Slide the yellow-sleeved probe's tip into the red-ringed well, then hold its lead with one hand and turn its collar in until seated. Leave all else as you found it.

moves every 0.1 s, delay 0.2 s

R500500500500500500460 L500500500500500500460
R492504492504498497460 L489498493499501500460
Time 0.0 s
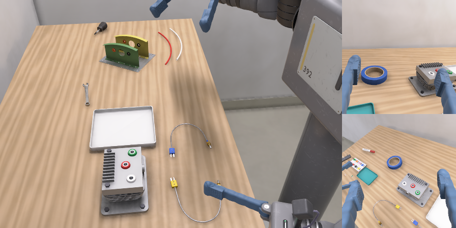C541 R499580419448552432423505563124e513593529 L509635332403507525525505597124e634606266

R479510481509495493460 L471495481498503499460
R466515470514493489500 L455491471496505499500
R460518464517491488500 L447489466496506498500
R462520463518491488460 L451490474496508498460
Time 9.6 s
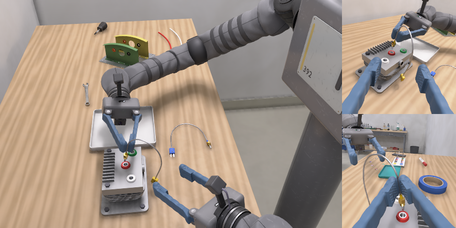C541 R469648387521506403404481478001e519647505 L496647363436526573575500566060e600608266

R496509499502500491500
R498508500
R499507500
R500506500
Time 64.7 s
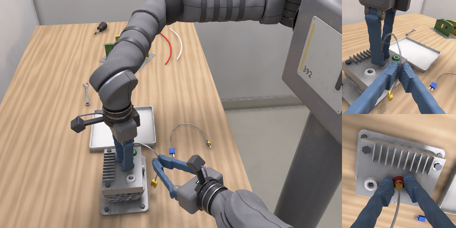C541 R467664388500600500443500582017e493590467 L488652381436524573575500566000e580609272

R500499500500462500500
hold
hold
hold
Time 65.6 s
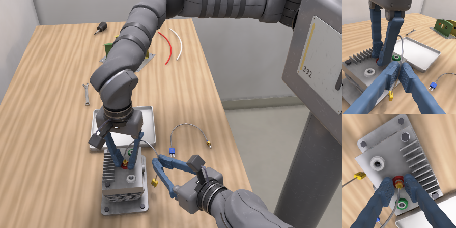C541 R467664389500600500403500523017e493586467 L488652381436524573575500566000e580609272

hold
hold
R500500500500504500500
R500500500500522500500
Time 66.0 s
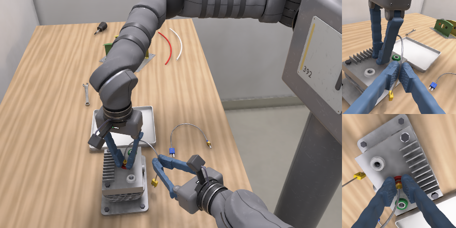C541 R467664389500600500403500523009e493586467 L488652381436524573575500566000e580609272

R500500500500543500500e499510502
R500500500500560500500
R500501500500567500500
R500501500500570500500
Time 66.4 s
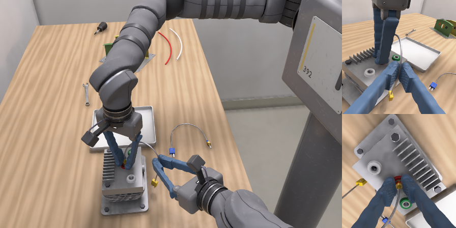C541 R467663389500600500413500549009e493587467 L488652381436524573575500566000e580609272

R500500500500570500500
R500501500500570500500
R500501500500570500500
R500501500500570500500
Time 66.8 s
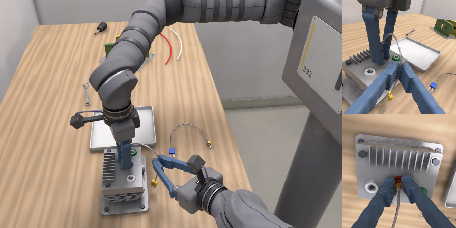C541 R467663389500600500472500596009e493592467 L488652381436524573575500566000e580609272

R500501500500570500500e501517500
R500501500500570500500e501518499
R500501500500571500500e501519499
R500501500500571500500
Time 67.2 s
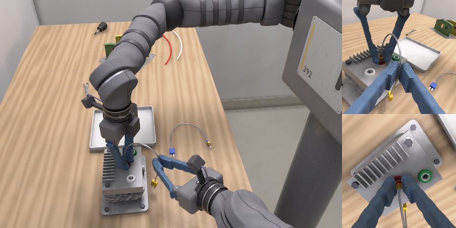C541 R467663389500600500547500588009e493596468 L488652381436524573575500566000e580609272

R500501500500570500500
R500501500500570500500
R500501500500567500500
R500501500500549500500
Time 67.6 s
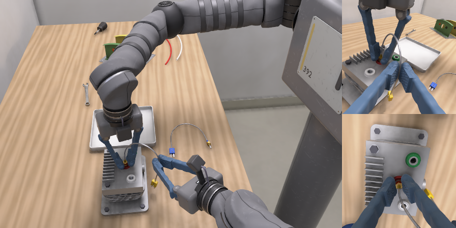C541 R467663389500600500596500528009e493601467 L488652381436524573575500566000e580609272

hold
hold
hold
hold
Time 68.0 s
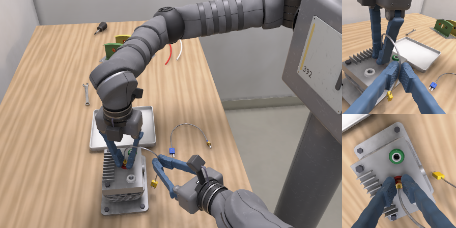C541 R467663389500600500597500477009e494605467 L488652381436524573575500566000e580609272

hold
R500501500500500500510
R500501500500500500508
hold
hold
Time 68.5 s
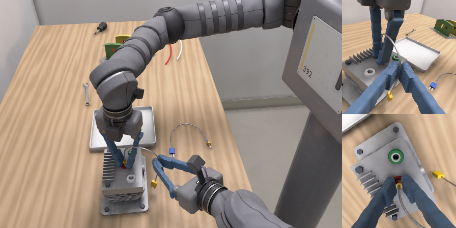C541 R467663389500600500597500476009e494606467 L488652381436524573575500566000e580609272

R500500499500488500500
R500499500500467500500
R500500500500447500500
R500500500500436500500
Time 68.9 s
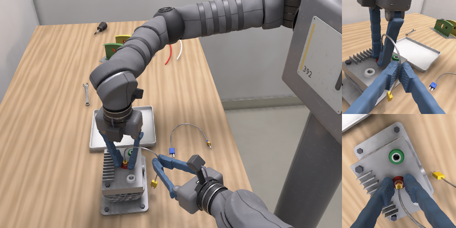C541 R467664389500600500598500482017e494606467 L488652381436524573575500566000e580609272

R500500500500432500500
R500500500500430500500
R500500500500430500500
R500500500500430499500e499488501
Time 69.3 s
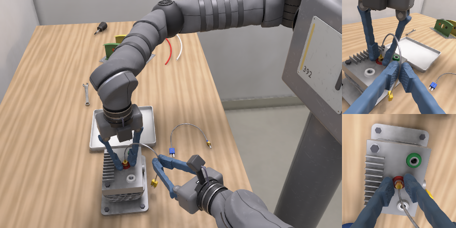C541 R467664389500600500587500549017e493601467 L488652381436524573575500566000e580609272

R500500500500430499500
R500500500500430499500
R500500500500430500500
R500500500499430500500
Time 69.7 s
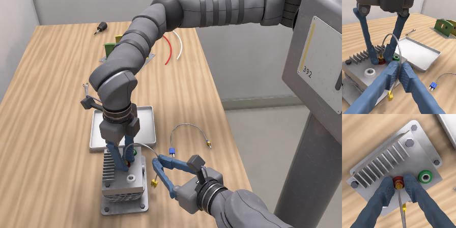C541 R467664389500600500527500596017e493596467 L488652381436524573575500566000e580609272

R500500500499430500500
R500500500499430500500
R500500500500430500500
R500500500500430500500
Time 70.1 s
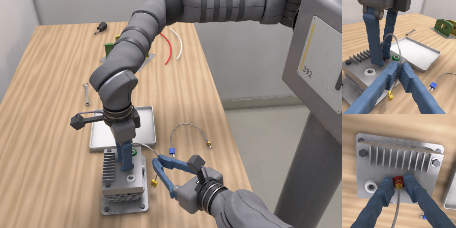C541 R467664389500600500451500587017e493591467 L488652381436524573575500566000e580609272

R500500500500441500500
R499500500500462500500
R500500500
hold
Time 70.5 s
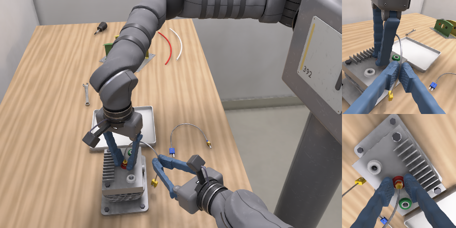C541 R467664389500600500405500533017e493587467 L488652381436524573575500566000e580609272

hold
hold
R500500500500500500482
hold
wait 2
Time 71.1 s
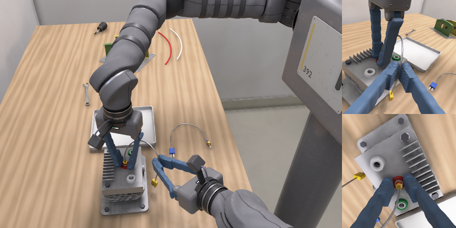C541 R467664389500600500403500524017e493586467 L488652381436524573575500566000e580609272

hold
hold
R500501500500504500500
R500501500500522500500
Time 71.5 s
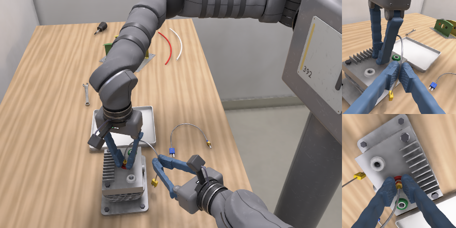C541 R467663388500600500403500524009e493586467 L488652381436524573575500566000e580609272

R500501500500543500500
R500501500500560500500e499514503
R500501500500567500500
R500501500500570500500
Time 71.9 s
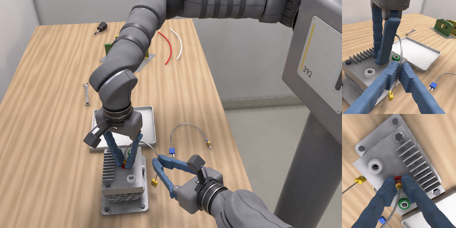C541 R467663388500600500409500541009e493587467 L488652381436524573575500566000e580609272

R500501500500570500500
R500501500500570500500
R500501500500570500500
R500501500500570500500
